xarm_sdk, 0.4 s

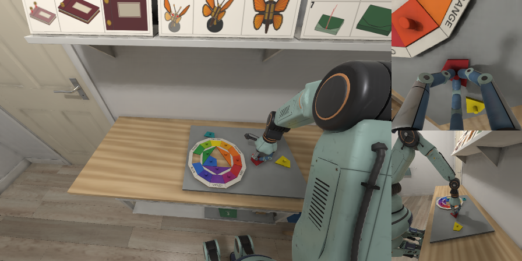R 408 -173 41, 0 -1 -100, 38 -92 1, 7, tips 0 -12 146, 10 5 146, -10 6 146. Base. Camera 55 200 660, 68 -9 -72, -13 -99 0
arm.set_servo_cartesian([407.5, -173.3, 41.4, 179.7, 0.3, 22.6])
arm.set_gripper_position(45)
arm.move_thumb(0.0, -12.1, 145.5)
arm.move_index(9.8, 5.4, 146.0)
arm.move_middle(-10.4, 5.6, 146.0)
base.move(0.0, 0.0, 0.0)

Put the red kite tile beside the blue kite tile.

arm.set_servo_cartesian([406.7, -166.6, 68.5, 179.7, 0.3, 21.3])
arm.set_gripper_position(0)
arm.move_thumb(0.0, 2.3, 138.1)
arm.move_index(-8.7, -4.4, 133.4)
arm.move_middle(9.3, -5.2, 133.4)
